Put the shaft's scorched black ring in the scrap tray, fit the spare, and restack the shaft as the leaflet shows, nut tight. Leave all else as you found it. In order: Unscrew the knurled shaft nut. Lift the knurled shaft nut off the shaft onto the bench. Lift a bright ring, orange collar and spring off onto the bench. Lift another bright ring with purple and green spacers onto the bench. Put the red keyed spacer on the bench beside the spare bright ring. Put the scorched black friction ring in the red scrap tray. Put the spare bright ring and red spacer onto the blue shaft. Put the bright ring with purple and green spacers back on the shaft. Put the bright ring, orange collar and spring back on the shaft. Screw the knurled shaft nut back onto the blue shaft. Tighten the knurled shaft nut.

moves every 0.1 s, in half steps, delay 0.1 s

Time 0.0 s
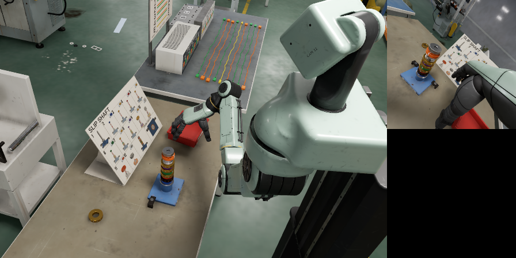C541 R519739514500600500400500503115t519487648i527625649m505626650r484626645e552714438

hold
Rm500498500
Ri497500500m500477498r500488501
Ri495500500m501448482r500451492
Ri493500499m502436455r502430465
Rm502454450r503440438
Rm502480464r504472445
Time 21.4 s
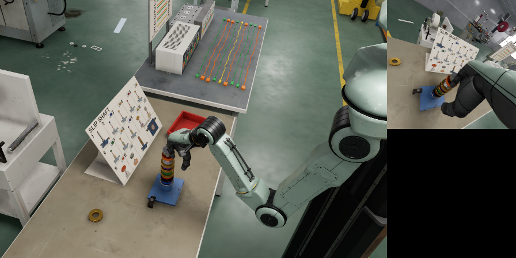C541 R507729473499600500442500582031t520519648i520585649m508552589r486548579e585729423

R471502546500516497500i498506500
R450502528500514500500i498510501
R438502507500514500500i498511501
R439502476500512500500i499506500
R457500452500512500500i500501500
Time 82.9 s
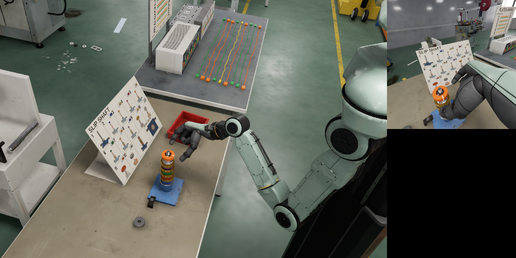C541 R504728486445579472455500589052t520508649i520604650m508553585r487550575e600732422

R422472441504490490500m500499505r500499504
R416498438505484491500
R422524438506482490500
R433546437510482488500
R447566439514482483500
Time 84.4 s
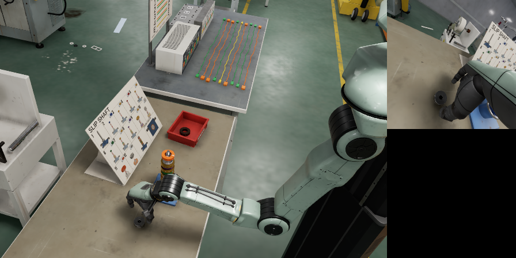C541 R472777443499600499425500567052t520507649i519605650m508552590r487549579e583730414

R498510493501498498500
hold
hold
R500520500t500502500i500498500
R501538498t500505500i500494500
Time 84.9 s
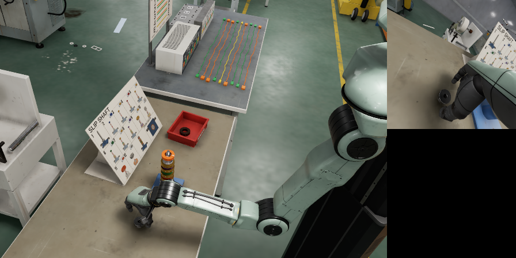C541 R472780443500600500425500566052t520508649i519604650m508552590r487549579e583729414

R501538498t500509500i500491500
R501528498t500511500i500490500
R500514500t500511500i500489500
R500504500500502500500t500510500i500489500
Rt500509500i501489500
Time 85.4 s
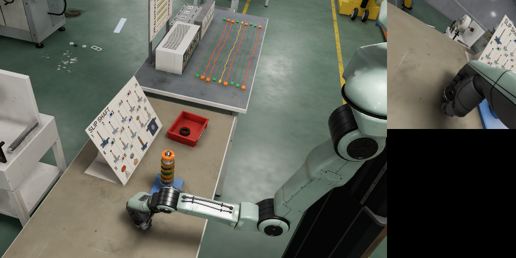C541 R472786442500600500425500567030t520522649i519589650m508552590r487549579e583730414

R500502500500500500500t500509500i501489500
Rt500509500i501495500
R501502498t500500499
Rt501505498i501492498m500500498r500500498
R500500500t501511497i502486496m500499496r500500496
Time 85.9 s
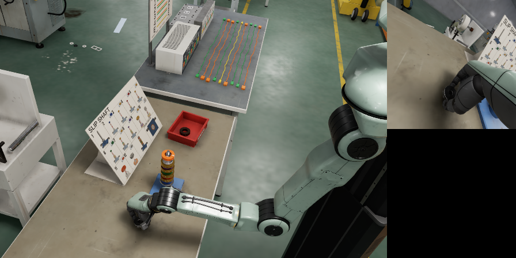C541 R472786442500600500425500567022t519527648i520584650m508552589r487549579e583730413

R500490500t501514497i502485496
R500474500500498500500t501515497i502485497m500500496r500500497
R503446505500496500500i502486497m500500496r500500497
R508422512500492500500m500500496r500500497
R513406525500486500500m500500496r500501497
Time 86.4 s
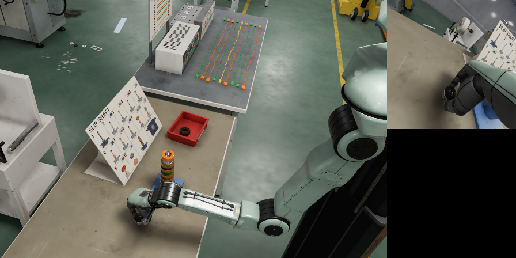C541 R473775444500600500423500564020t519527648i520582650m508552582r487549573e584730414

R518400534498480499500t502515497m500500496r500501497
R520398538498478499500
R521398540500478500500m500501497r500501497
R521400540500476500500
R521398540500476497500
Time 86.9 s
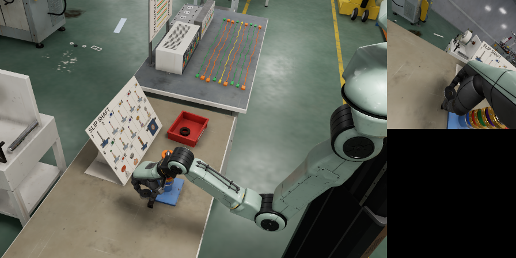C541 R478751452499600500413499549021t519527648i520582650m508553578r487550569e583729418

R523398541500476497500m500501498r500501498
R526402546500476500500
R533416560500476500500
R541430572498474499500
R549456584498474499500
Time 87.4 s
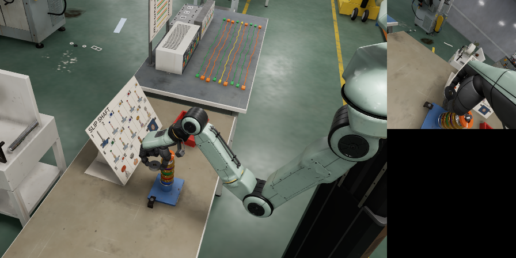C541 R487725468499600500403499525021t520527648i520582650m508554575r486551567e574724432

R550482588498478499500
R541504572498484499500
R529516549501488498500
R514514523
hold
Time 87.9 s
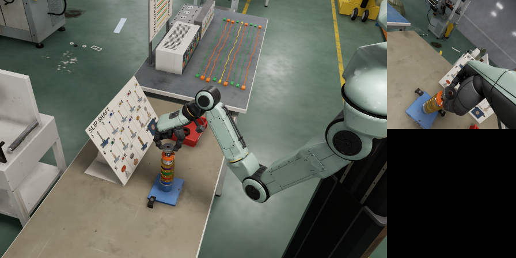C541 R496725484500600500401500511021t520527648i520582650m508554575r487551567e576722441

R501498498500500500500
hold
hold
R499506502
R496512502
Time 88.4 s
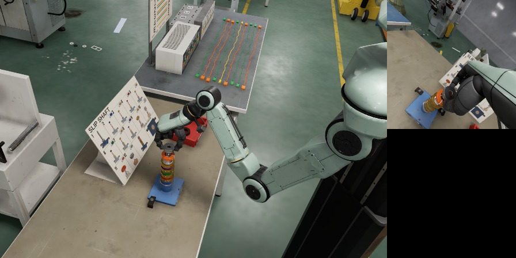C541 R496725484500600500401500511021t520527648i520582650m508554575r486551567e577722441

R497514500
R500512500
R502510501
R502506501500506500500
R502502501500536500500
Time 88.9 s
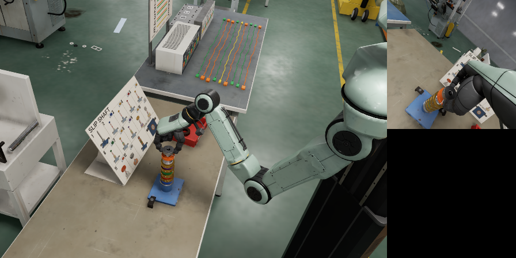C541 R496729485500600500401500513021t520527648i521582650m508554575r486551567e578723440

R502502501500568500500
R503502500501584498500
R500502500503586500500
R500502500503586500500
R500502500501586498500
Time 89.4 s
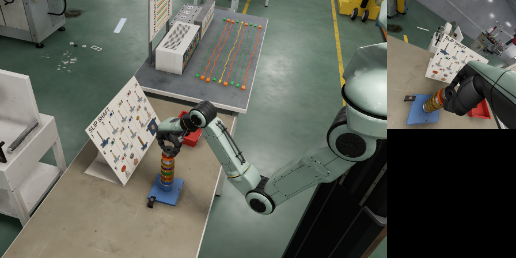C541 R496729485500600500435500576021t519527648i521582650m508554575r486551567e577725430

R500502500501588498500
R500500500501566498500t503515497
R500500500501530498500
hold
hold
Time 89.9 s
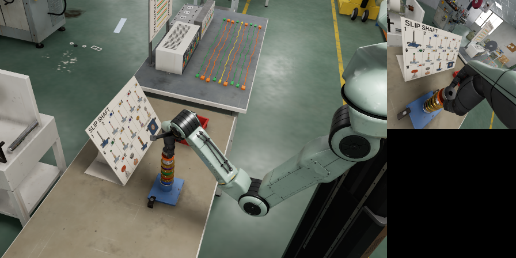C541 R496729485500600500477499597021t520527648i521582650m508554575r486551567e571723428

Ri501487497
R501500496t501507499i500494499
R506500490t499500500i501500500
R527500481t500499500i501500500
R546500468t499498500
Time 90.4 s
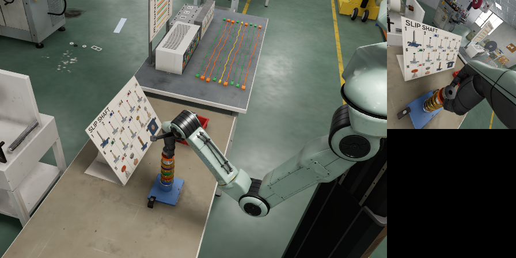C541 R498729483500600501477499597024t520528648i521588651m508554575r486551567e572724427

R544502449t500497500i500495499
R523502433t500497500i500493499
R490500436t500494500i501496499m500500501r500499501
R462502452t500493500i501502499m500499507r500498506
R448504481t500495500i501506499
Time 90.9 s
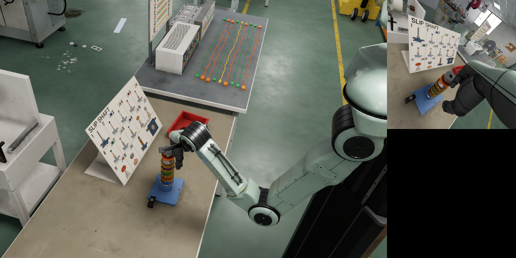C541 R502729469500600501477499597029t520521648i519586649m508553577r487550569e576727421

R446502511i501508500m500500507r500499507
R462502538i500510501m499500507r500499507
R481502555i499512501m499500506r500499506
R511502557i498514501m500500505
R538500548i497513501m500500502
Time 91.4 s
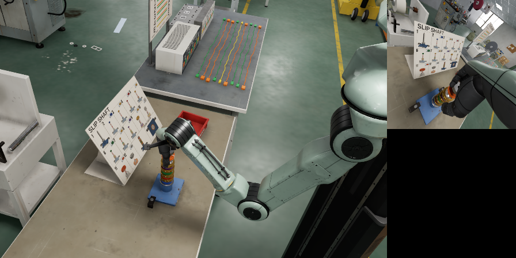C541 R492729476500600501476499597033t520519648i522589649m508553588r487548579e569723424

R558502524i497507500r500500501
R559500490i498501500
R538500462i500495500
R514500446i500493500
R488502447498500499500i501491500
